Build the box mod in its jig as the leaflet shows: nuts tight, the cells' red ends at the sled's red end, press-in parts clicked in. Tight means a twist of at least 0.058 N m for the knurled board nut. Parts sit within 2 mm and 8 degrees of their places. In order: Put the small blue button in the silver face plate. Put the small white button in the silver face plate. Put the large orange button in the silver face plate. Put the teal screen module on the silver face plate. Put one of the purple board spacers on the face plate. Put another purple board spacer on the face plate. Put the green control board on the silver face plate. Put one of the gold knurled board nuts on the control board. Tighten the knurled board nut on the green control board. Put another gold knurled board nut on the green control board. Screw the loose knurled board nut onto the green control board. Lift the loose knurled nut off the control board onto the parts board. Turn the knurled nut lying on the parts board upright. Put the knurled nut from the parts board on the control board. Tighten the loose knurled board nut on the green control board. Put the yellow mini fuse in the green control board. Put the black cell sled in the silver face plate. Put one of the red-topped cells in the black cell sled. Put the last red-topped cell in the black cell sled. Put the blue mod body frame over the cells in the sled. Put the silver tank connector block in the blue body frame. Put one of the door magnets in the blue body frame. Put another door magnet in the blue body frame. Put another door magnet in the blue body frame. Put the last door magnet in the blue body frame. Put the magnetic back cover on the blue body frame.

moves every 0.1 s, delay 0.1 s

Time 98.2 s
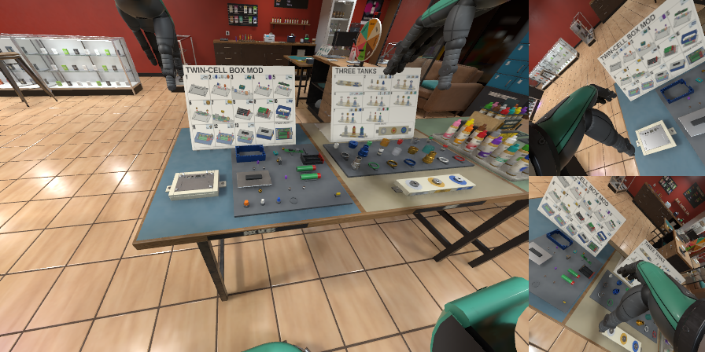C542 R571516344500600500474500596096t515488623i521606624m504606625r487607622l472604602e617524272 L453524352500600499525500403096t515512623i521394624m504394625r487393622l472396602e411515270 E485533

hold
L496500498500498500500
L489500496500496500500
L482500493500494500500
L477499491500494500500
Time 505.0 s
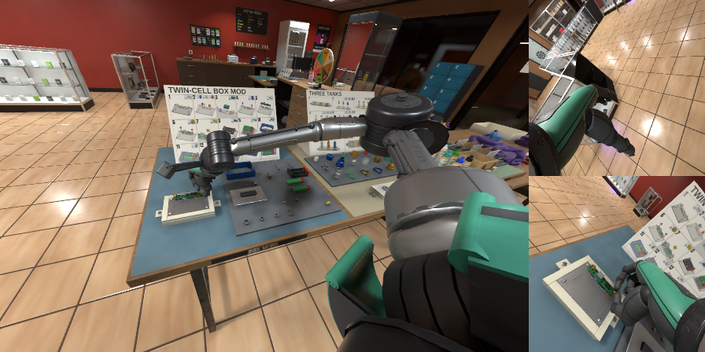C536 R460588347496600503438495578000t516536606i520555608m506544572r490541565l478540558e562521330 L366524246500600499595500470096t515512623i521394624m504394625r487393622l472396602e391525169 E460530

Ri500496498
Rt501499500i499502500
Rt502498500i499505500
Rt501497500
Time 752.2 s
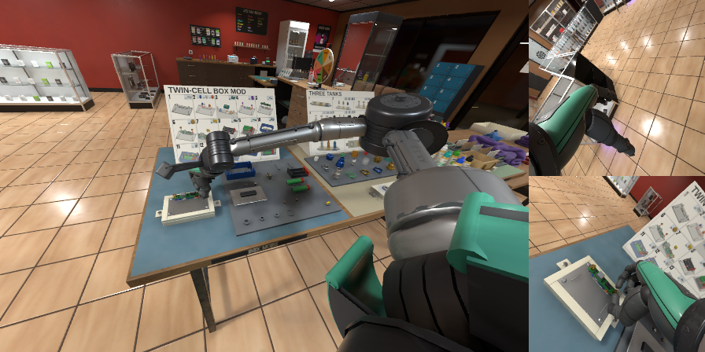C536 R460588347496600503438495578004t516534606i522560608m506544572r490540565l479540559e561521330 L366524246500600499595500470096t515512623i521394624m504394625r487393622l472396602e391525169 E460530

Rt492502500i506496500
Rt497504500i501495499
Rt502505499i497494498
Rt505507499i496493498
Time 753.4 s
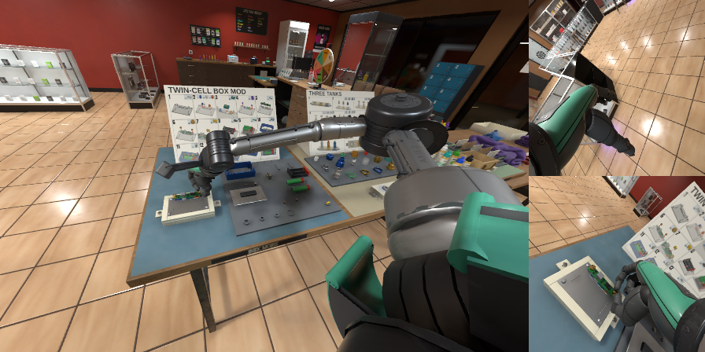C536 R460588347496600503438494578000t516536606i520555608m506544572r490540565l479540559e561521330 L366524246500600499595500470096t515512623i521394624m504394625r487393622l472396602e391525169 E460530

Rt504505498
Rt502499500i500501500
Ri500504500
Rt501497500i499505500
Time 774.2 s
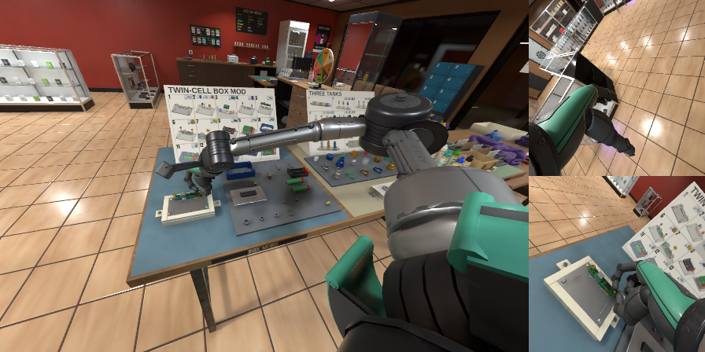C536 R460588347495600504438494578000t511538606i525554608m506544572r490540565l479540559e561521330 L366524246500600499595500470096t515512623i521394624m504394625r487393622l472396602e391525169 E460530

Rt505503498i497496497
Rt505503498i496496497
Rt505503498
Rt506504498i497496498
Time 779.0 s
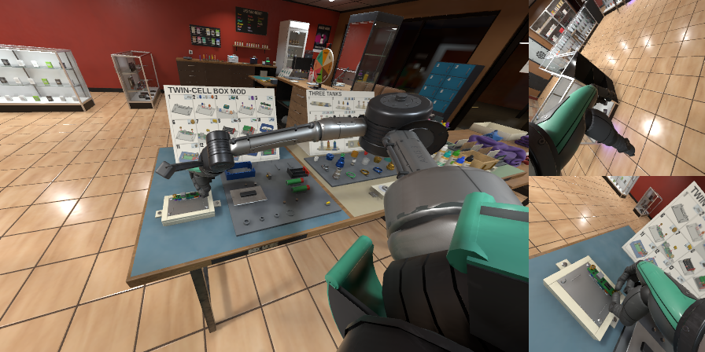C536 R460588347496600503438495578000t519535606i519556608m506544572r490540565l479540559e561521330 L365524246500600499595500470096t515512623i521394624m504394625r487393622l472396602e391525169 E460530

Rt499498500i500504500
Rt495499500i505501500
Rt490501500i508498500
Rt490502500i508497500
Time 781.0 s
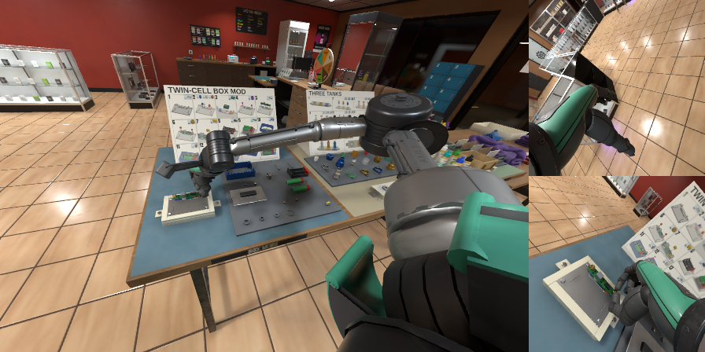C536 R460588347496600503438495578000t519536605i519556607m506544572r490540565l479540559e561521330 L365524246500600499595500470096t515512623i521394624m504394625r487393622l472396602e391525169 E460530

Rt497498500i503503500
Rt492500500i507499500
Rt490501500i509497500
Rt492502500i506496500
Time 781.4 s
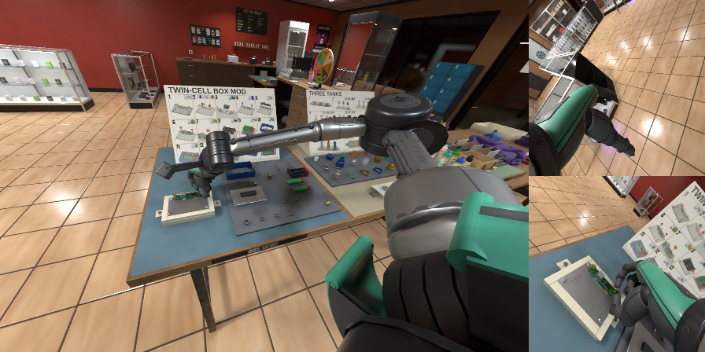C536 R460588347496600503438495578003t514534605i524559607m506544572r490540565l479540559e561521330 L366524246500600499595500470096t515512623i521394624m504394625r487393622l472396602e391525169 E460530

Rt497503500i501495500
Rt502506499i497494499
Rt505507499i496493498
Rt505504499
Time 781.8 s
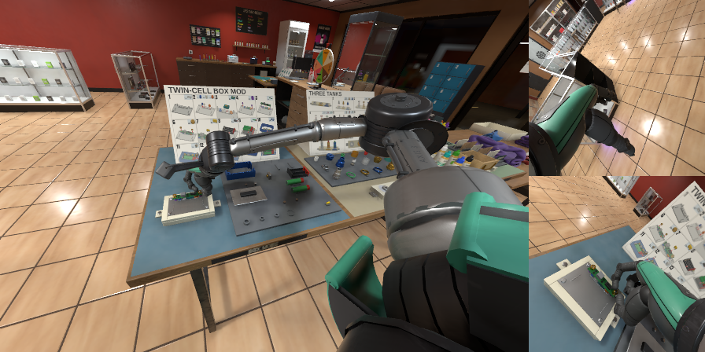C536 R460588347496600503438495578000t510538605i526553607m506544572r490540565l479540559e561521330 L366524246500600499595500470096t515512623i521394624m504394625r487393622l472396602e391525169 E460530

Ri497496498
Ri496497498
Rt504503498
Rt505503498i496497497
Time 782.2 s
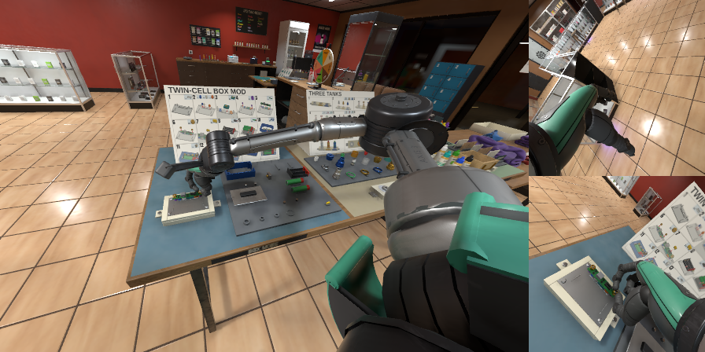C536 R460588347495600504438494578000t512537606i524554608m506544572r490540565l479540559e561521330 L365524246500600499595500470096t515512623i521394624m504394625r487393622l472396602e391525169 E460530

Rt506504498
Rt506504498i497496498
hold
Rt504505498
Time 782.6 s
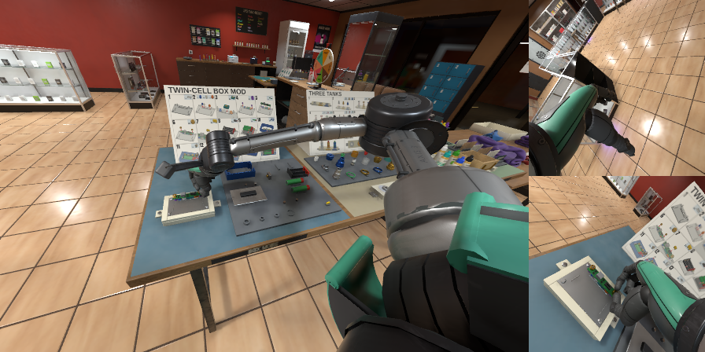C536 R460588347496600504438494578000t517536606i519556608m506544572r490540565l479540559e561521330 L366524246500600499595500470096t515512623i521394624m504394625r487393622l472396602e391525169 E460530

Rt502499499i500501499
Rt502498499i500504499
Rt501497499i499505499
Rt498498500i501504500
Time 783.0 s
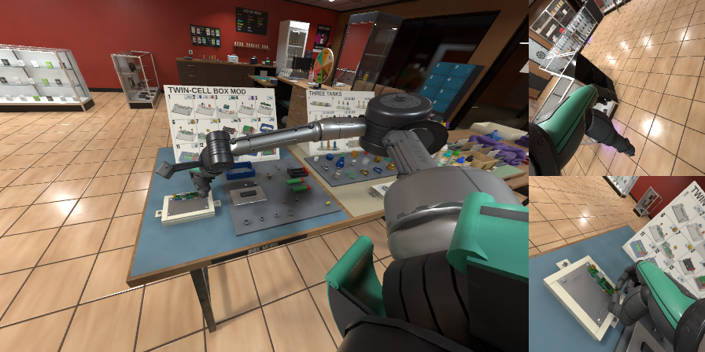C536 R460588347496600503438495578001t520535605i519558607m506544572r490540565l479540559e561521330 L365524246500600499595500470096t515512623i521394624m504394625r487393622l472396602e391525169 E460530

Rt494499500i505501500
Rt490501500i508497500
Rt490502500i507496500
Rt495503500i504495500
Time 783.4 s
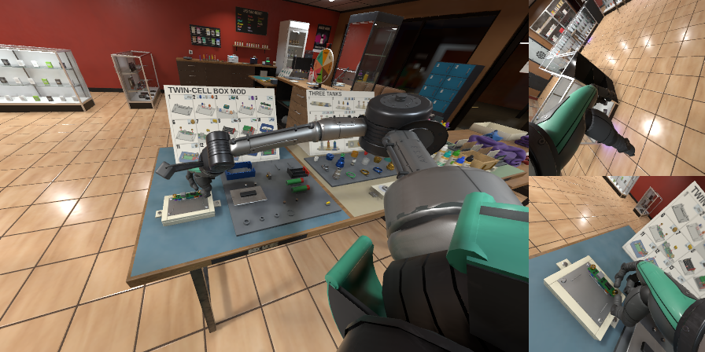C536 R460588347496600503438495578002t512534605i525559607m506544572r490540565l479540559e561521330 L366524246500600499595500470096t515512623i521394624m504394625r487393622l472396602e391525169 E460530

Rt501505500i500495499
Rt505506499i497493498
Rt505505499i496494498
Ri497496499
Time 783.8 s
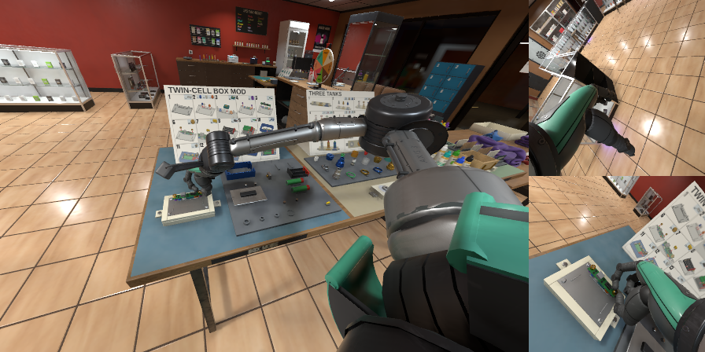C536 R460588347496600504438494578000t511538606i526553607m506544572r490540565l479540559e561521330 L366524246500600499595500470096t515512623i521394624m504394625r487393622l472396602e391525169 E460530

Rt504503499
Rt505503498i497497498
Rt505503498i496497498
Rt506503497
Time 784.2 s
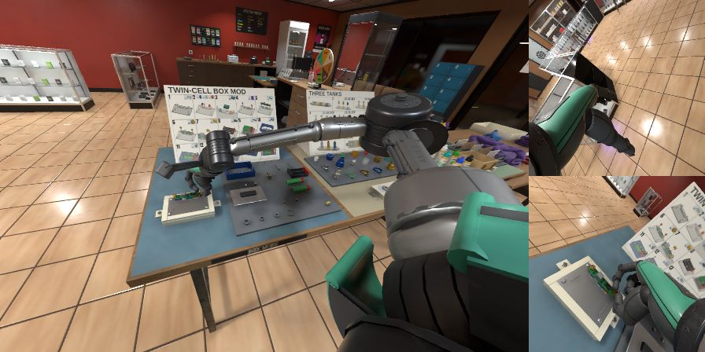C536 R460588347495600504438494578000t513537606i524554608m506544572r490540565l479540559e561521330 L366524246500600499595500470096t515512623i521394624m504394625r487393622l472396602e391525169 E460530

Rt506504497i497496497
Ri498496497
Rt505505498
Rt503500500i498500500
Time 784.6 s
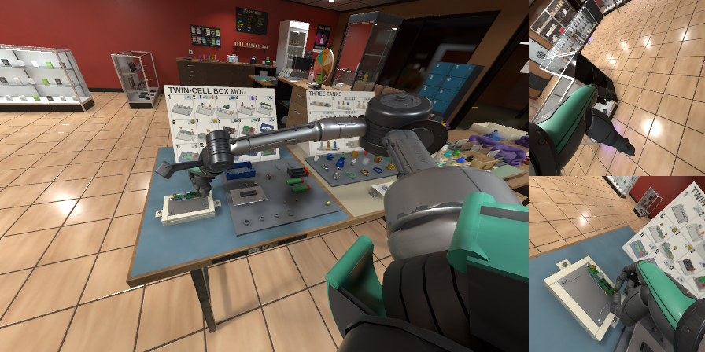C536 R460588347496600503438494578000t517536606i520556608m506544572r490540565l479540559e561521330 L366524246500600499595500470096t515512623i521394624m504394625r487393622l472396602e391525169 E460530

Rt503499500i499502500
Rt502497500i499504500
Rt500497500
Rt495498500i503502500
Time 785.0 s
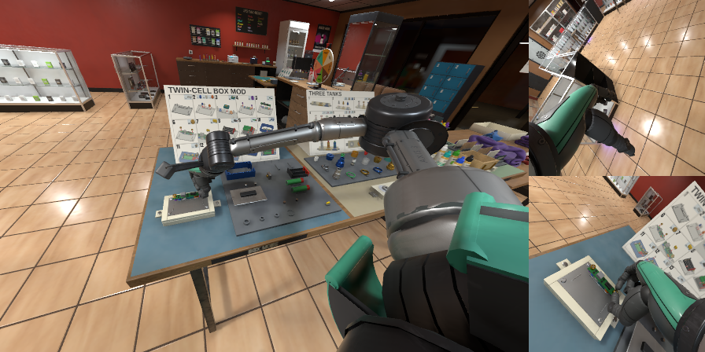C536 R460588347496600503438495578002t520534606i519558608m506544572r490540565l479540559e561521330 L365524246500600499595500470096t515512623i521394624m504394625r487393622l472396602e391525169 E460530

Rt491501500i507499500
Rt490502500i509497500
Rt493503500i505496500
Rt499504499i501495499
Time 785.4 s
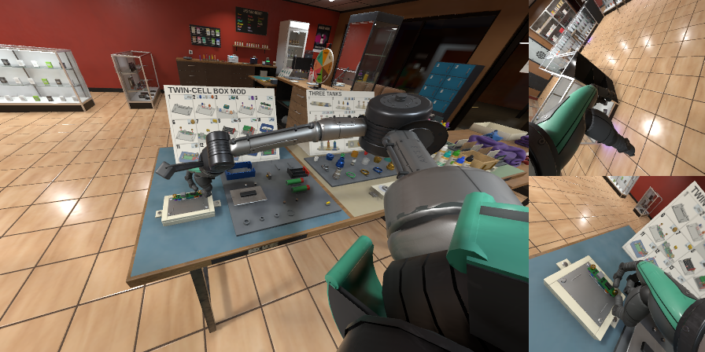C536 R460588347496600503438495578001t509535606i527557608m506544572r490540565l479540559e561521330 L366524246500600499595500470096t515512623i521394624m504394625r487393622l472396602e391525169 E460530

Rt503506499i497494498
Rt505506499i496494498
hold
Rt504503499
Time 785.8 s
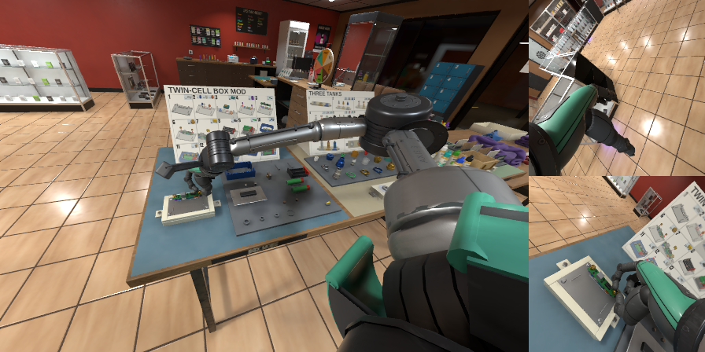C536 R460588347495600504438494578000t511538606i525554608m506544572r490540565l479540559e561521330 L366524246500600499595500470096t515512623i521394624m504394625r487393622l472396602e391525169 E460530

Rt505503498i497496497
Rt506503498
Rt506503498i496496497
Rt506503498i496496497
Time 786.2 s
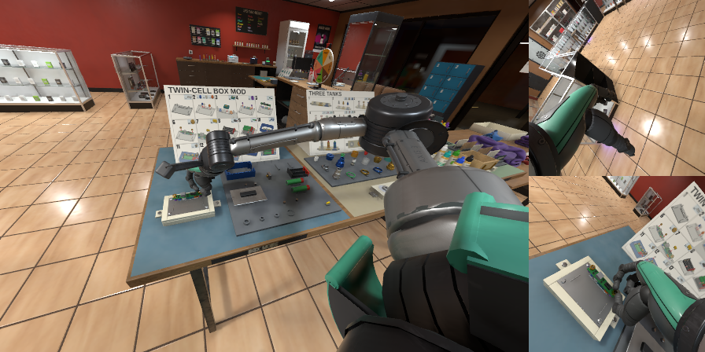C536 R460588347496600504438494578000t514537606i523555608m506544572r490540565l479540559e561521330 L366524246500600499595500470096t515512623i521394624m504394625r487393622l472396602e391525169 E460530

Rt505504497
Rt505504497i498496497
hold
Rt502499500i499501500
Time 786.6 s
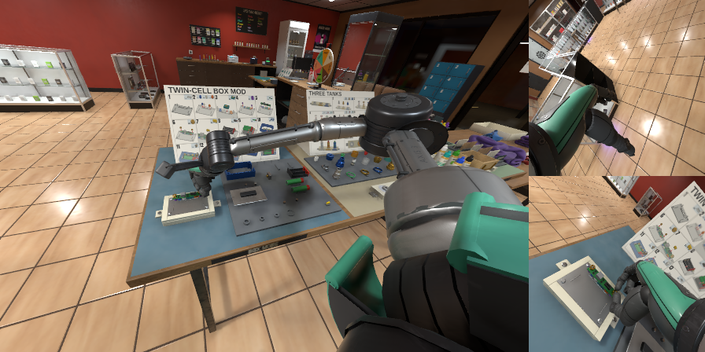C536 R460588347496600503438495578000t518536606i519556608m506544572r490540565l479540559e561521330 L366524246500600499595500470096t515512623i521394624m504394625r487393622l472396602e391525169 E460530

Rt502498500i499504500
Rt502497500
Rt498498500i502503500
Rt493499500i506500500
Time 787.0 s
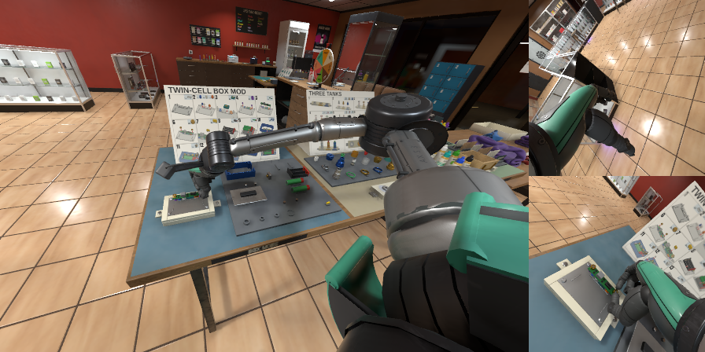C536 R460588347496600503438495578004t519534606i519559608m506544572r490540565l479540559e561521330 L365524246500600499595500470096t515512623i521394624m504394625r487393622l472396602e391525169 E460530

Rt490501500i509498500
Rt491502500i507497500
Rt496503500i503496500
Rt501505499i498494499
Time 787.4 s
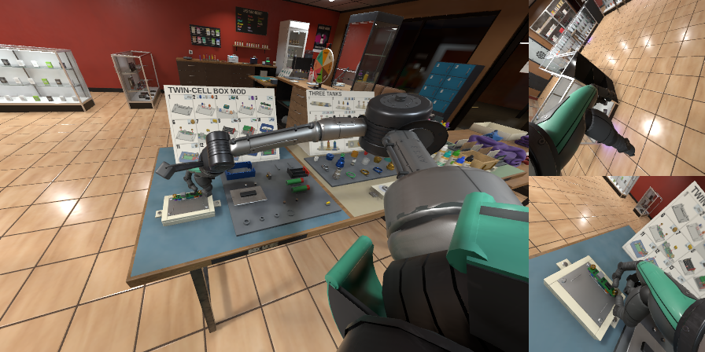C536 R460588347496600503438495578001t509535606i527557608m506544572r490540565l479540559e561521330 L366524246500600499595500470096t515512623i521394624m504394625r487393622l472396602e391525169 E460530

Rt505507499i496493498
Rt505505499
hold
Rt505503499i497497498
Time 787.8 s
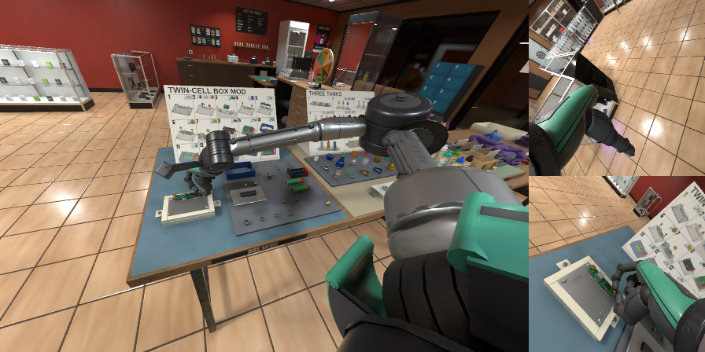C536 R460588347496600504438494578000t511538606i526553608m506544572r490540565l479540559e561521330 L366524246500600499595500470096t515512623i521394624m504394625r487393622l472396602e391525169 E460530

Rt505503498i496497497
Rt506503498
Ri496496497
Rt506504497
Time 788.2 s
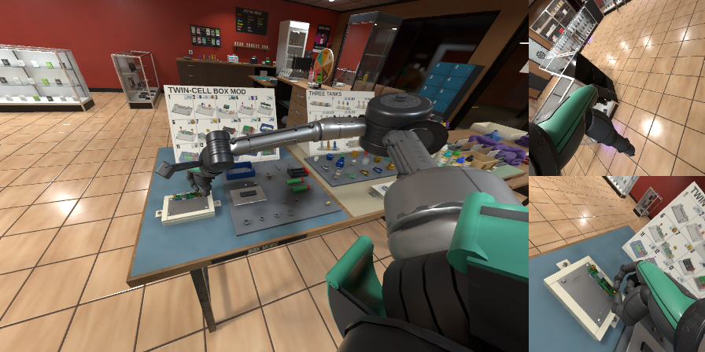C536 R460588347496600504438494578000t515536606i522555608m506544572r490540565l479540559e561521330 L366524246500600499595500470096t515512623i521394624m504394625r487393622l472396602e391525169 E460530

hold
Ri499496498
Rt502499500i499500500
Rt502498500i499503500
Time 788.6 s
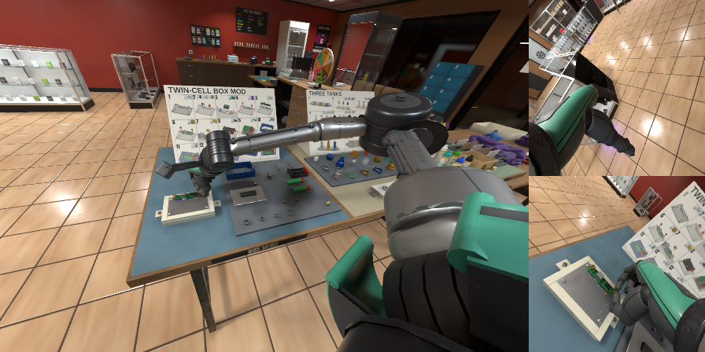C536 R460588347496600503438495578000t518536606i519555608m506544572r490540565l479540559e561521330 L366524246500600499595500470096t515512623i521394624m504394625r487393622l472396602e391525169 E460530

Rt502497499i499505499
Rt499498500i501504500
Rt495499500i505502500
Rt491501500i508498500
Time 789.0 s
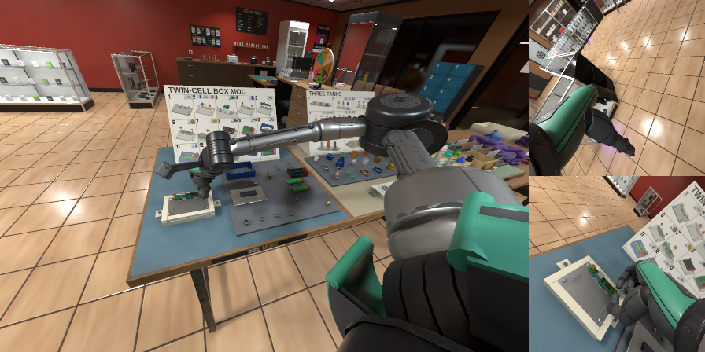C536 R460588347496600503438495578004t519534605i519560608m506544572r490540565l479540559e561521330 L366524246500600499595500470096t515512623i521394624m504394625r487393622l472396602e391525169 E460530

Rt490502500i508497500
Rt494503500i504496500
Rt499504500i500495499
Rt504506499i497493498
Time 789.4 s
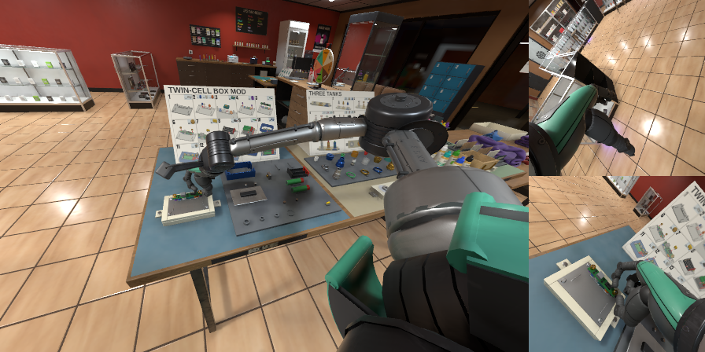C536 R460588347496600503438495578000t509536606i527556608m506544572r490540565l479540559e561521330 L366524246500600499595500470096t515512623i521394624m504394625r487393622l472396602e391525169 E460530

Rt505506499i496493498
Rt504503499i497496499
hold
Rt505503498i497497498
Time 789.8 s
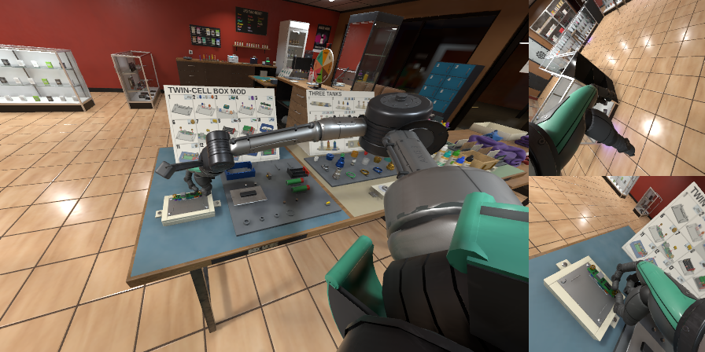C536 R460588347495600504438494578000t511538606i525553608m506544572r490540565l479540559e561521330 L365524246500600499595500470096t515512623i521394624m504394625r487393622l472396602e391525169 E460530

Rt505503498i496497498
Rt506503498
Rt506504497i496497497
Rt506504497
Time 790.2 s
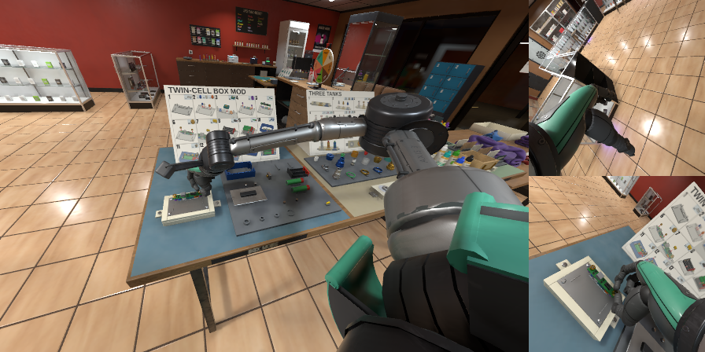C536 R460588347495600503438494578000t515536606i521555608m506544572r490540565l479540559e561521330 L365524246500600499595500470096t515512623i521394624m504394625r487393622l472396602e391525169 E460530

hold
Rt504505498i500495498
Rt501499500i499501500
Rt502497500i499504500
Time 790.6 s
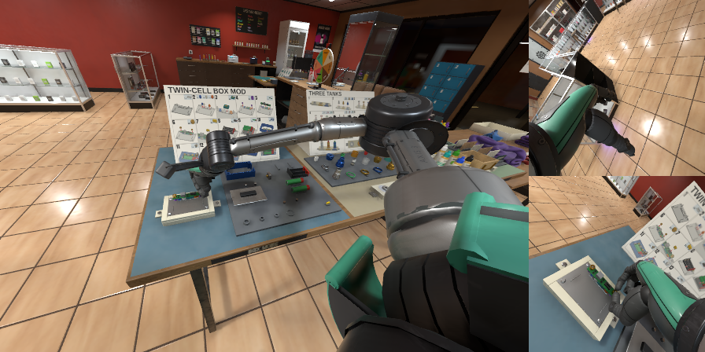C536 R460588347496600503438495578000t519536606i519556608m506544572r490540565l479540559e561521330 L366524246500600499595500470096t515512623i521394624m504394625r487393622l472396602e391525169 E460530

Rt500497500
Rt497498500i503503500
Rt492500500i507500500
Rt490501500i509497500
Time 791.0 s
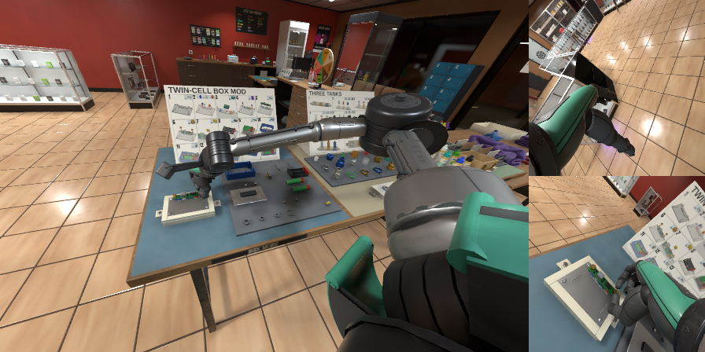C536 R460588347496600503438495578004t516534606i522559608m506544572r490540565l479540559e561521330 L366524246500600499595500470096t515512623i521394624m504394625r487393622l472396602e391525169 E460530

Rt492502500i506496500
Rt497504499i501495499
Rt502506499i497494498
Rt505507499i496494498
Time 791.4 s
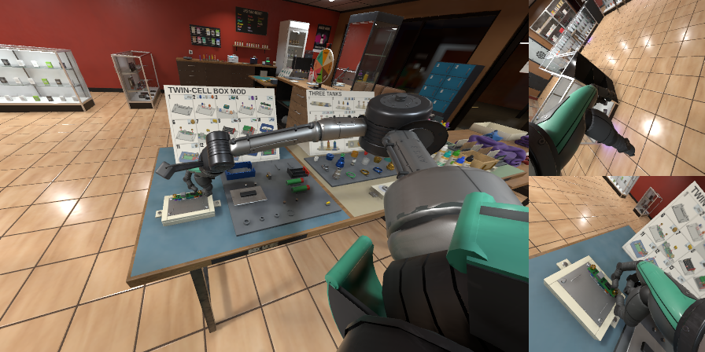C536 R460588347496600503438495578000t510538605i526554607m506544572r490540565l479540559e561521330 L365524246500600499595500470096t515512623i521394624m504394625r487393622l472396602e391525169 E460530

Rt505504500
hold
Rt505503498i497496498
Rt505503498
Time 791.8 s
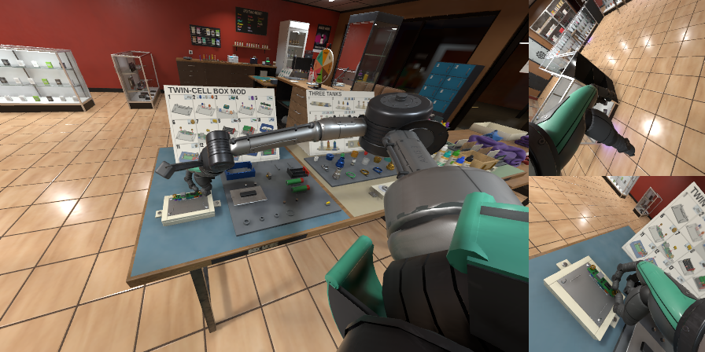C536 R460588347495600504438494578000t512538606i525554608m506544572r490540565l479540559e561521330 L366524246500600499595500470096t515512623i521394624m504394625r487393622l472396602e391525169 E460530

Rt506503497i496497497
Ri496497497
Rt506504497i496496497
Ri498496498
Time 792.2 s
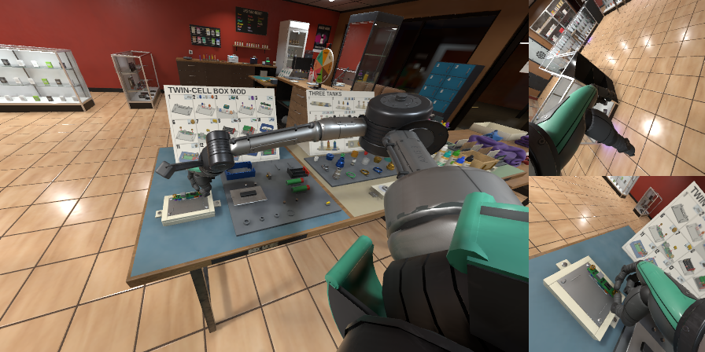C536 R460588347496600503438494578000t515536606i521556608m506544572r490540565l479540559e561521330 L365524246500600499595500470096t515512623i521394624m504394625r487393622l472396602e391525169 E460530

Rt504505498
Rt502499500i499500500
Rt502498500i499503500
Rt501497500i499505500
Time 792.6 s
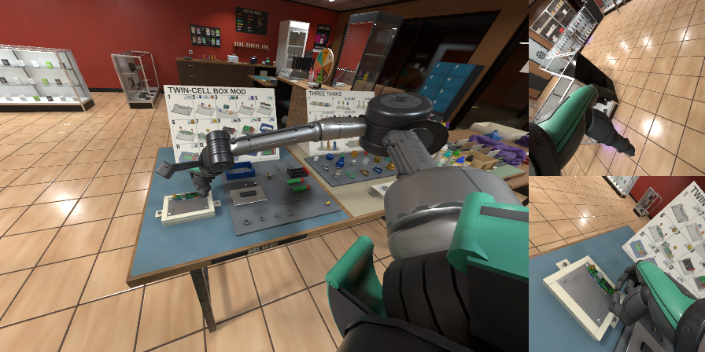C536 R460588347495600503438494578000t519536606i519556608m506544572r490540565l479540559e561521330 L365524246500600499595500470096t515512623i521394624m504394625r487393622l472396602e391525169 E460530

Rt498498500i501504500
Rt494499500i506501500
Rt491501500i509498500
Rt490502500i507496500
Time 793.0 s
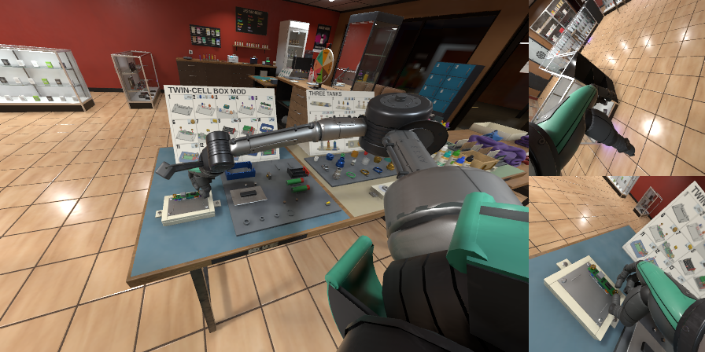C536 R460588347496600503438495578004t516534606i522560608m506544572r490540565l479540559e561521330 L366524246500600499595500470096t515512623i521394624m504394625r487393622l472396602e391525169 E460530

Rt495503500i503496500
Rt500505499i499494499
Rt504506499i496493498
Rt505505499
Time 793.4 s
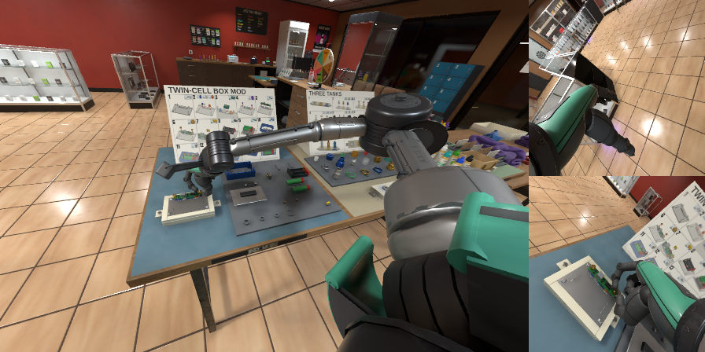C536 R460588347496600503438495578000t510538605i526554607m506544572r490540565l479540559e561521330 L366524246500600499595500470096t515512623i521394624m504394625r487393622l472396602e391525169 E460530

hold
Rt505503499i497497498
Rt505503498
Rt505503498i496497497
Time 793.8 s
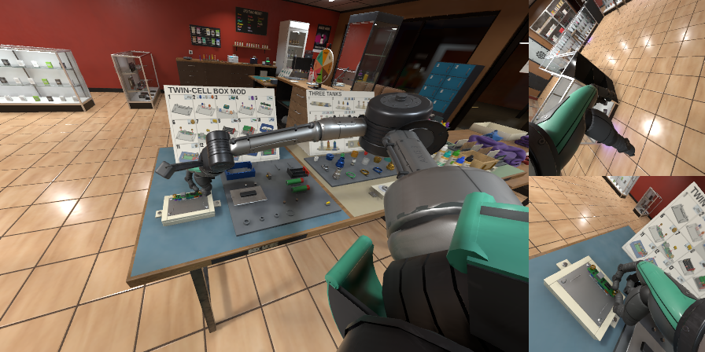C536 R460588347496600504438494578000t512538606i524554608m506544572r490540565l479540559e561521330 L366524246500600499595500470096t515512623i521394624m504394625r487393622l472396602e391525169 E460530

Rt506503497
Ri497496497
Rt506504498i498496498
hold
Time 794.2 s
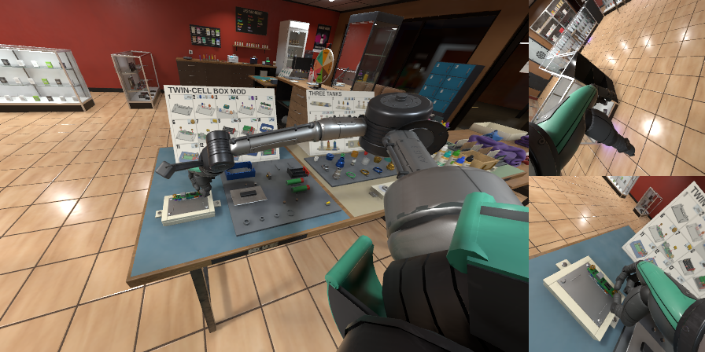C536 R460588347496600504438494578000t516536606i520555608m506544572r490540565l479540559e561521330 L366524246500600499595500470096t515512623i521394624m504394625r487393622l472396602e391525169 E460530

Rt503500500i499500500
Rt502499499i499502500
Rt502497499i499505500
Rt500497500i500504500
